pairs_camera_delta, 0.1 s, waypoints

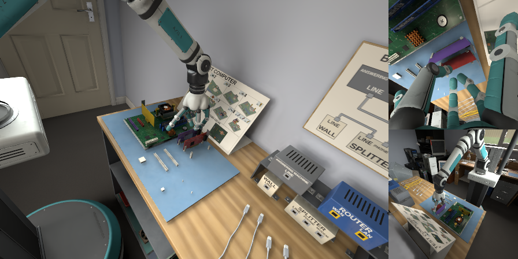R 3 -18 761, -5 84 54, 73 40 -55, 17, tips 0 -16 146, 111 -36 131, 9 13 147, -9 13 147, -113 -37 129. Base. Camera 581, 17 -76 -62

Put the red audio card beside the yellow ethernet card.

position x=+14 y=+15 z=+5 rotation rx=-0.9 ry=+4.2 rz=+3.2 grip=-1 thumb thumb_x=+0 thumb_y=+0 thumb_z=+0 index index_x=+3 index_y=-1 index_z=-3 middle middle_x=+0 middle_y=+0 middle_z=-1 ring ring_x=+0 ring_y=+0 ring_z=-1 little little_x=+0 little_y=+0 little_z=+0 | base forward=+0 left=+0 turn_left=+0.0
